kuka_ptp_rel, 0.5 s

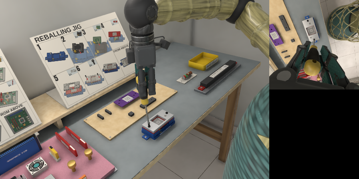R joints 106 31 102 123 112 98 -147, 508 15 202, 0 1 -100, -88 47 0, 31. Torso joints 464. Camera 31 380 570, 70 -48 -53, -60 -79 -9

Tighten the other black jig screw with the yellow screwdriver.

PTP_REL {A1 6.95, A2 0.87, A3 -7.36, A4 0.05, A5 2.78, A6 -5.86, A7 54.97}
GRIP(22.8)
